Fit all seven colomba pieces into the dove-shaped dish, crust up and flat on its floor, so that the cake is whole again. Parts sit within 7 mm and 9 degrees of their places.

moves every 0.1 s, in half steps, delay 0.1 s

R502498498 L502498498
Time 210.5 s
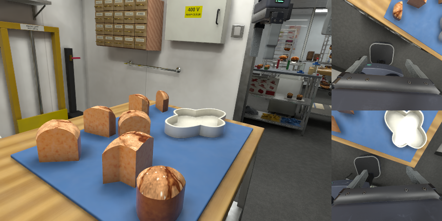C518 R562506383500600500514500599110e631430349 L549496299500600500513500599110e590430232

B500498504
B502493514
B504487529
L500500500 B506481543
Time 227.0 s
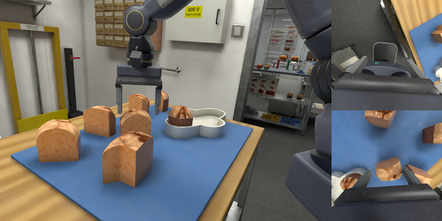C518 R487547383500600500400500491089e548441368 L544496270500600500460500592110e615428237

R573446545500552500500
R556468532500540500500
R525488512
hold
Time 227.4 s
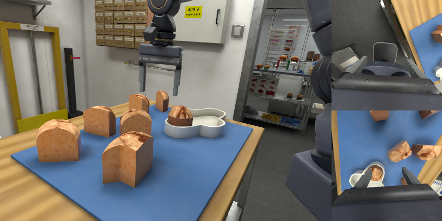C518 R500536392499600500403499523086e562435369 L544496270500600500460500592110e615428237

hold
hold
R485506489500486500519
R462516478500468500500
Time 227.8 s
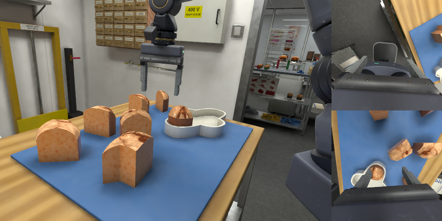C518 R500536392500600500403500524086e562434369 L544496270500600500460500592110e615428237

R444526470500454500500
R438532466500448500500
R450534471500458500500
R471530484500476502500
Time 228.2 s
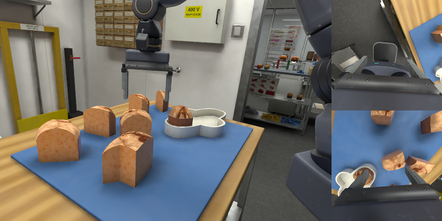C518 R489541386500600500400500493105e551439368 L544496270500600500460500592110e615428237

R489516493500488502500
hold
R502498498
hold
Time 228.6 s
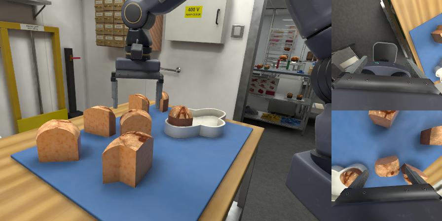C518 R485546384500600500402500481105e547442368 L544496270500600500460500592110e615428237

R502502500
R502518500
R502536498
R502542498
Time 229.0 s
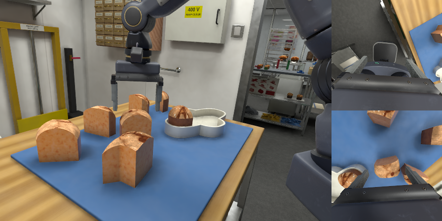C518 R484548384500600500402500482105e546442368 L544496270500600500460500592110e615428237

R502538500
R504534500
R504528498
R502524498
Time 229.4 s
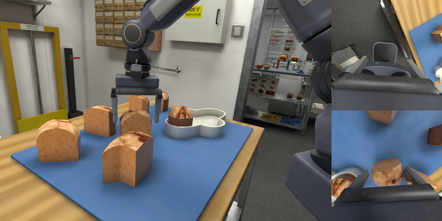C518 R484557384500600500402500482105e542446369 L544496270500600500460500592110e615428237

R502520500
R502512500
hold
hold
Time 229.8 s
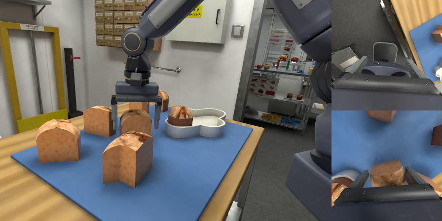C518 R484562384500600500402500482105e539448369 L544496270500600500460500592110e615428237

R502496500500500500481
hold
hold
hold
hold
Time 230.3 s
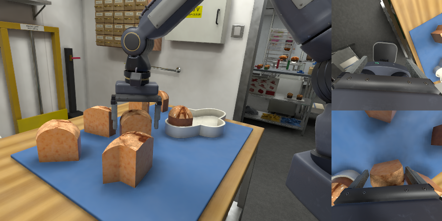C518 R484561384500600500402500482100e539448369 L544496270500600500460500592110e615428237

hold
hold
hold
R502476498
R504452500500502502500
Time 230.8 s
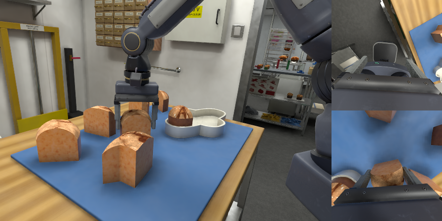C518 R484561384500600500402500482088e539448369 L544496270500600500460500592110e615428237

R512426505500508502500
R525412510500516500500
R539410519500528500500
R556424530500540500500
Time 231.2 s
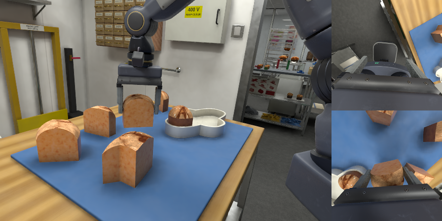C518 R487547385499600500401499488088e548441369 L544496270500600500460500592110e615428237

R571442541500552500500
R579460545498558498500
R587472548498564498500
R587482548500564500500
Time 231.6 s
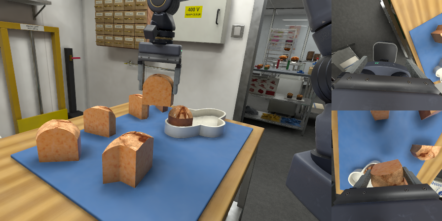C518 R501535394500600500403500524088e563434369 L544496270500600500460500592110e615428237

R585490548500564500500
R577498543500556498500
R558508530500542498500
R533514518500524500500
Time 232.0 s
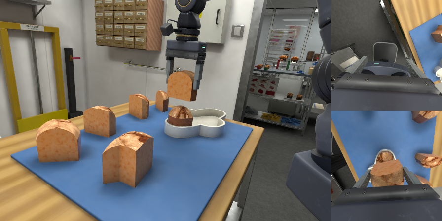C518 R518533404500600500424500565088e574431370 L544496270500600500460500592110e614428237

R516510507502512500500
hold
R502498498
hold
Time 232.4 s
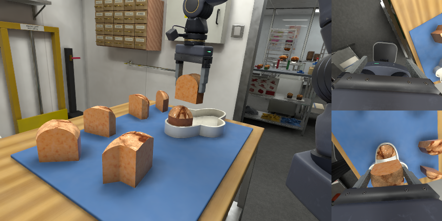C518 R522535407500600500433500574088e575431370 L544496270500600500460500592110e614428237

R502498500
hold
R502502500
R502510500
R502518500
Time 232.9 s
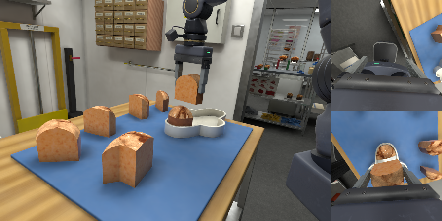C518 R522536407500600500432500574088e574431370 L544496270500600500460500592110e615428237

R502524500
R502532500
R502538498
R502540496
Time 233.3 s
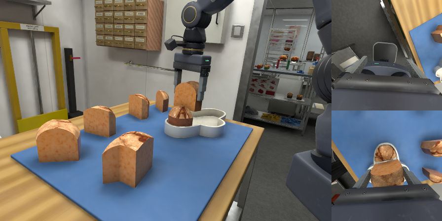C518 R522542407500600500432500574088e570432370 L544496270500600500460500592110e615428237

R502542496
R502542498
R502540498
R500534498
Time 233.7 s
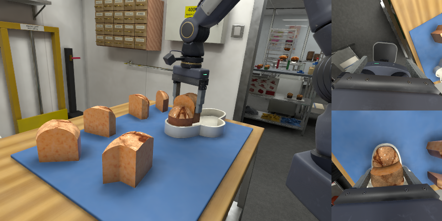C518 R522551407500600500432500574088e563435372 L544496270500600500460500592110e615428237

R500526496
R500522496
R500516498
R502512498500500500517
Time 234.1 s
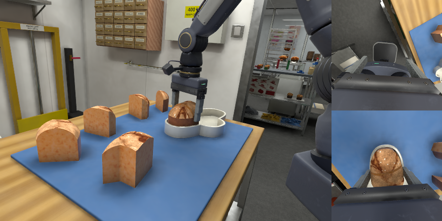C518 R521558406500600500432500574088e558438373 L544496270500600500460500592110e615428237

R502504498
hold
hold
hold
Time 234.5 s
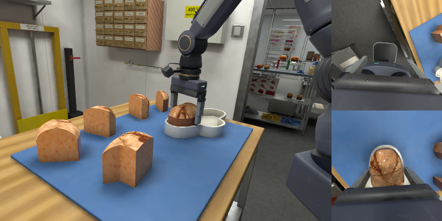C518 R521559406500600500432500574097e556439374 L544496270500600500460500592110e615428237

hold
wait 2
R502474500
R500450494500500500470
R488436471500496502500
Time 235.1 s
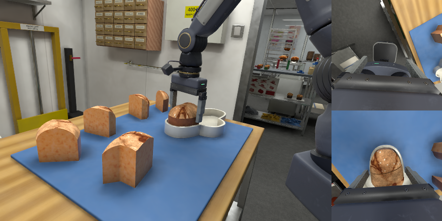C518 R521556406500600500433500574105e558438373 L544496270500600500460500592110e615428237

R474440446500490502500
R461458424500484500500
R454474411500482500500
R452486405500482500500
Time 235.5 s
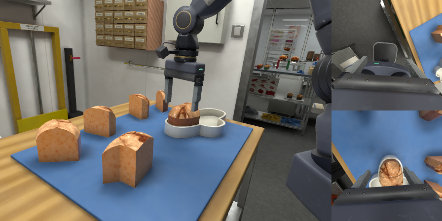C518 R516546396500600500427500569093e566433370 L544496270500600500460500592110e615428237

R451490403500482500500
R449494403498482500500
R449494403498480500500
R452496405500480500500
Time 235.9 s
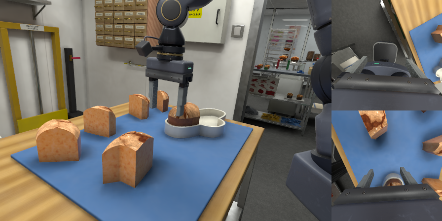C518 R503544372500600500418500557075e563433367 L544496270500600500460500592110e614428237

R451498403500482500500
R452500407500482502500e455510463
R456502413500482502500
R468506434500488500500
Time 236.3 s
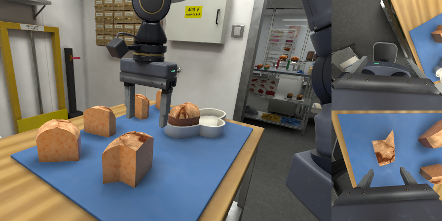C518 R492544352500600500410500545075e554435360 L544496270500600500460500592110e615427237

R481510459498492500500
R491506481
hold
hold
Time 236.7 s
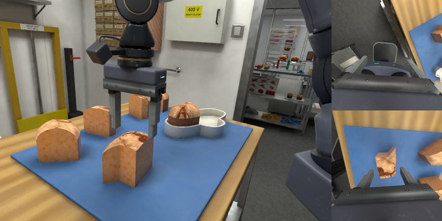C518 R488546344500600500408500540075e548437356 L544496270500600500460500592110e615427237

hold
hold
R504520500
R504540500
R502546500
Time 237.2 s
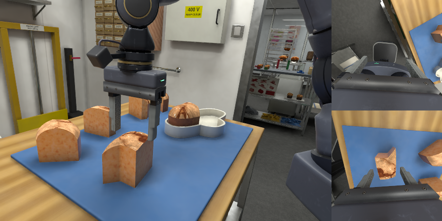C518 R489549344500600500408500540075e548438356 L544496270500600500460500592110e615427237

R502540500
R504534500
R502530500
R502524500
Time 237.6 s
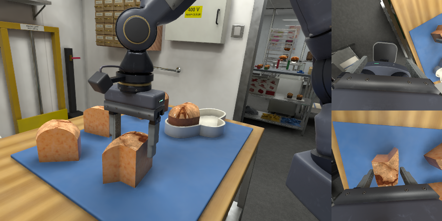C518 R488557344500600500408500540075e542441354 L544496270500600500460500592110e615427237

R502520500
R502512498
hold
hold
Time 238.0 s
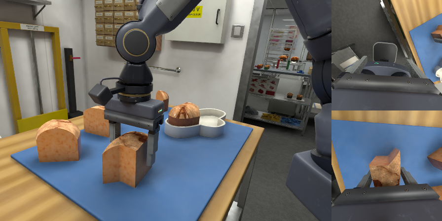C518 R488562344500600500408500540075e539443354 L544496270500600500460500592110e615427237

R502496500502500500478
hold
R502498500500500500500
hold
